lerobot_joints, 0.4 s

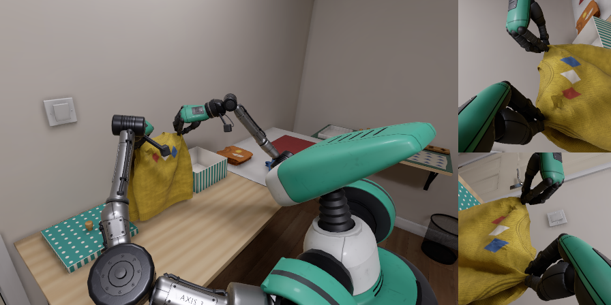R joints 105 22 -37 75 63 -73 -35, 724 -86 336, 65 1 -76, 36 88 31, 0, tips 16 38 124, 21 51 126, 5 50 126, -12 47 122, -27 49 110. L joints 123 36 -69 76 88 -56 -32, 724 102 337, 65 -1 -76, -35 88 -32, 0, tips 16 -41 124, 22 -53 127, 5 -50 125, -12 -46 122, -27 -49 110. Torso joints 104. Base. Camera 52 498 648, 55 -73 -41, -79 -61 5
{"right_j1.pos": 104.9, "right_j2.pos": 22.2, "right_j3.pos": -36.6, "right_j4.pos": 75.4, "right_j5.pos": 62.6, "right_j6.pos": -73.1, "right_j7.pos": -35.4, "right_grip.pos": 0, "right_thumb_x.pos": 15.6, "right_thumb_y.pos": 38.4, "right_thumb_z.pos": 124.2, "right_index_x.pos": 21.4, "right_index_y.pos": 51.2, "right_index_z.pos": 125.9, "right_middle_x.pos": 5.4, "right_middle_y.pos": 50.2, "right_middle_z.pos": 126.2, "right_ring_x.pos": -12.5, "right_ring_y.pos": 47.2, "right_ring_z.pos": 122.0, "right_little_x.pos": -27.1, "right_little_y.pos": 49.3, "right_little_z.pos": 109.7, "left_j1.pos": 122.7, "left_j2.pos": 36.3, "left_j3.pos": -68.9, "left_j4.pos": 75.6, "left_j5.pos": 87.8, "left_j6.pos": -55.8, "left_j7.pos": -32.5, "left_grip.pos": 0, "left_thumb_x.pos": 16.5, "left_thumb_y.pos": -41.3, "left_thumb_z.pos": 124.5, "left_index_x.pos": 22.4, "left_index_y.pos": -53.4, "left_index_z.pos": 126.6, "left_middle_x.pos": 4.9, "left_middle_y.pos": -49.6, "left_middle_z.pos": 125.4, "left_ring_x.pos": -12.4, "left_ring_y.pos": -46.5, "left_ring_z.pos": 121.9, "left_little_x.pos": -27.1, "left_little_y.pos": -49.2, "left_little_z.pos": 109.6, "t1.pos": 104.5, "forward.pos": 0.0, "left.pos": 0.0, "turn_left.pos": 0.0}

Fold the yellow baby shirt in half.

{"right_j1.pos": 105.2, "right_j2.pos": 21.8, "right_j3.pos": -36.6, "right_j4.pos": 74.0, "right_j5.pos": 62.6, "right_j6.pos": -72.6, "right_j7.pos": -36.2, "right_grip.pos": 0, "right_thumb_x.pos": 21.5, "right_thumb_y.pos": 80.9, "right_thumb_z.pos": 98.6, "right_index_x.pos": 17.4, "right_index_y.pos": 24.4, "right_index_z.pos": 111.5, "right_middle_x.pos": 4.9, "right_middle_y.pos": 35.7, "right_middle_z.pos": 117.9, "right_ring_x.pos": -12.5, "right_ring_y.pos": 47.1, "right_ring_z.pos": 122.0, "right_little_x.pos": -27.1, "right_little_y.pos": 50.1, "right_little_z.pos": 109.6, "left_j1.pos": 122.6, "left_j2.pos": 35.5, "left_j3.pos": -68.8, "left_j4.pos": 74.1, "left_j5.pos": 87.9, "left_j6.pos": -55.6, "left_j7.pos": -33.4, "left_grip.pos": 0, "left_thumb_x.pos": 21.8, "left_thumb_y.pos": -83.9, "left_thumb_z.pos": 97.7, "left_index_x.pos": 18.0, "left_index_y.pos": -24.2, "left_index_z.pos": 111.9, "left_middle_x.pos": 5.3, "left_middle_y.pos": -37.1, "left_middle_z.pos": 118.3, "left_ring_x.pos": -12.4, "left_ring_y.pos": -46.4, "left_ring_z.pos": 121.9, "left_little_x.pos": -27.1, "left_little_y.pos": -50.0, "left_little_z.pos": 109.6, "t1.pos": 104.5, "forward.pos": 0.0, "left.pos": 0.2, "turn_left.pos": 0.0}
